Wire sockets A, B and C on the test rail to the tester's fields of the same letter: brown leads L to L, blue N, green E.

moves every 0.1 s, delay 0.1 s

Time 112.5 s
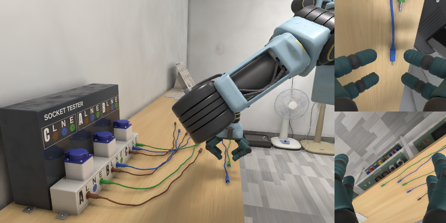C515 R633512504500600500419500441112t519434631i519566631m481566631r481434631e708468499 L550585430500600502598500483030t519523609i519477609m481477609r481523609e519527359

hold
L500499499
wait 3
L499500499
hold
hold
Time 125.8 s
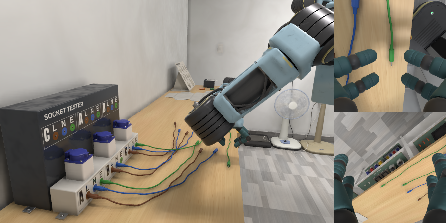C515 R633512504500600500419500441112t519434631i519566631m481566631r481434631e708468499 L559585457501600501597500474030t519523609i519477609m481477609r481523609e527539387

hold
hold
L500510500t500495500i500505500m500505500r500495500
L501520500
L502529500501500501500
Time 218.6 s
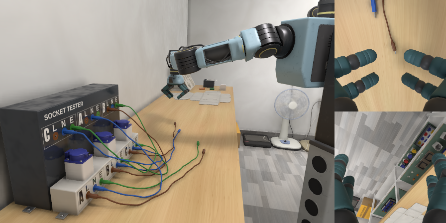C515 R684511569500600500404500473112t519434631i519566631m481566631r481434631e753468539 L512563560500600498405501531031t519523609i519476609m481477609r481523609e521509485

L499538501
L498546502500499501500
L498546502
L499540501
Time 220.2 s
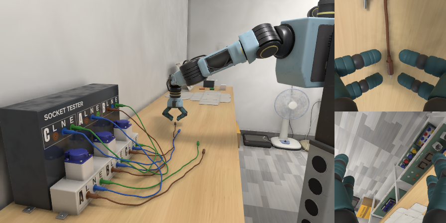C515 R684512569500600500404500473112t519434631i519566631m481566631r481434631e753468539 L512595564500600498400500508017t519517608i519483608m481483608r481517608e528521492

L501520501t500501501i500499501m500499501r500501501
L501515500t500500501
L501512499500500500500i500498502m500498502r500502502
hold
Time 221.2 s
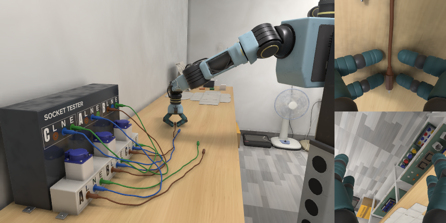C515 R684512569500600500404500473112t519434631i519566631m481566631r481434631e753468539 L513603565500600499400500502017t519516609i519484609m481484608r481516608e531525495

Li500505501m500504501r500496501
L500503499t500495500i500505500m500504500r500495500
Lt500495500i500505500m500499500r500501500
Lt500495500i500505500r500501500
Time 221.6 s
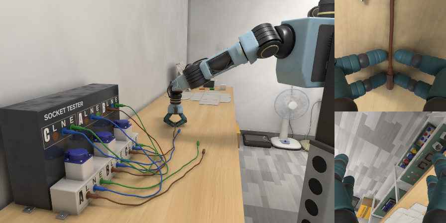C515 R684512569500600500404500473112t519434631i519566631m481566631r481434631e753468539 L513603565500600499400500502007t519511609i519488609m481488609r481512609e531525495

L501502498t500495500i500505500
Lt500495501i500505501
Lt500495500i500505500
L500503498t500498498i500503498m500502499r500498499
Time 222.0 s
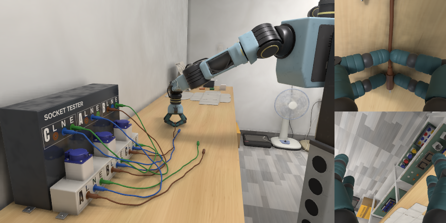C515 R684512569500600500404500473112t519434631i519566631m481566631r481434631e753468539 L513603565500600499400500502000t519506609i519492609m481487608r481513609e531525495

Lt500495495i500509493m500509495r500492495
L500503499t500492492i500513489m500513491r500487491
Lt500491493i500514489m500513491r500487491
hold
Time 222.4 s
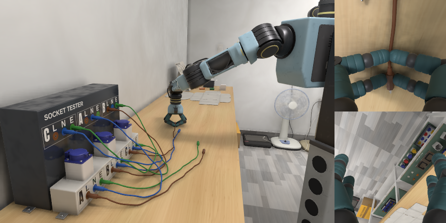C515 R684512569500600500404500473112t519434631i519566631m481566631r481434631e753468539 L513603565500600499400500502000t519506608i519493608m481489607r481511607e531525495

hold
L499489496
L498478492
L493465482500496500500
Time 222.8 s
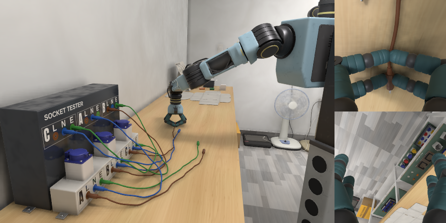C515 R684512569500600500404500473112t519434631i519566631m481566631r481434631e753468539 L513603565500600499400500502000t519506608i519493608m481489607r481510607e531524494

L489458470500491500500
L483453457500485500500
L479452447500482499500
L476451442500479499500
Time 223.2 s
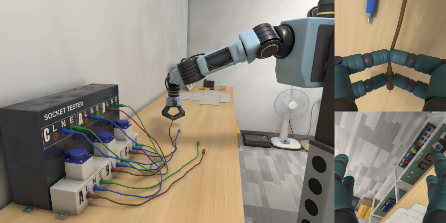C515 R684512569500600500404500473112t519434631i519566631m481566631r481434631e753468538 L509589556499600499400499493000t519506608i519493608m481489607r481510607e524518483

L476451441500477499500
L476451441500475499500
L476451441500473499500
L476451441500472499500
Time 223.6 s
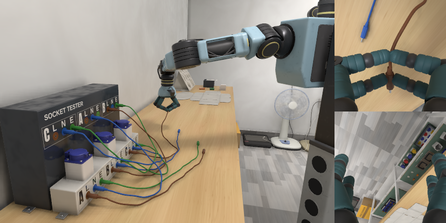C515 R684511569500600500404500473112t519434631i519566631m481566631r481434631e753468539 L500573536500600500406500466000t519506608i519493608m481489607r481510607e518501463

L476450440499472499500e513440461
L476450440499472500500e519446463
L476451440500472500500
L476451441500472500500
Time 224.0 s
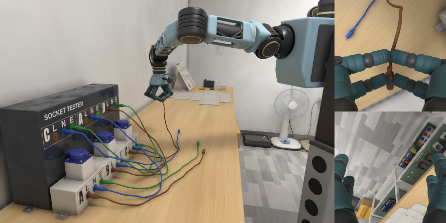C515 R684511569500600500404500473112t519434631i519566631m481566631r481434631e753468539 L492556516500600500422500437000t519506608i519493608m481489607r481510607e522479448

L477451441500473499500
L477451440500475499500
L476452441500476500500
L477454444500479500500
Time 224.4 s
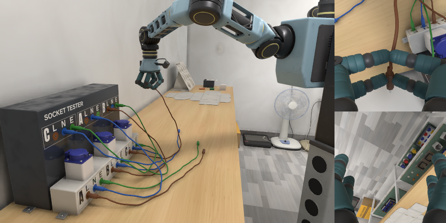C515 R684511569500600500404500473112t519434631i519566631m481566631r481434631e753468539 L483539495500600500446500416000t519505608i519493609m481489607r481510607e531466438

L479457448500482500500
L483464456500486500500
L487472466499490500500
L493483479499494500500
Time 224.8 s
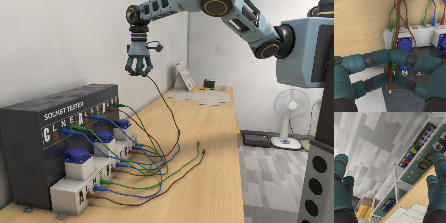C515 R684511569500600500404500473112t519434631i519566631m481566631r481434631e753468539 L475524477500600501467501406000t519505608i519493609m481489607r481510607e537461432

L497491490
hold
hold
hold
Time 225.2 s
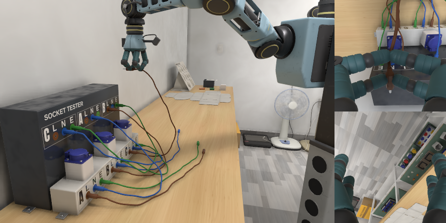C515 R684511569500600500404500473112t519434631i519566631m481566631r481434631e753468539 L473520472500600501472500404000t519505608i519493609m481489607r481510607e538461431

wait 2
B499500500
B494504500
B484510500
B472517501
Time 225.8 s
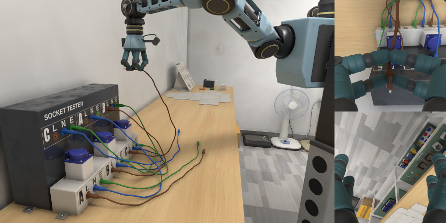C515 R684512569500600499404500473112t519434631i519566631m481566631r481434631e753468538 L473520472500600500472500404000t519505608i519493609m481489607r481510607e538461430

B461522502
B453527502
B449530501
B447531501
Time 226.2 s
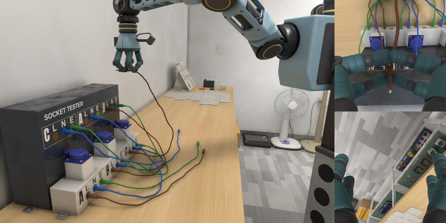C515 R679511551500600500404500472112t519434631i519566631m481566631r481434631e748469520 L469520453499600500472500404000t519505608i519493609m481489607r481510607e534460412

B448531502
B452529502
B458525501
B467519501
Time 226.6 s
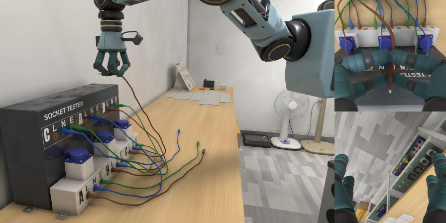C515 R671511526500600500404500472112t519434631i519566631m481566631r481434631e741468496 L462520426500600500473500404000t519505608i519493609m481489607r481510607e527461387

B477513501
B489506500
hold
hold
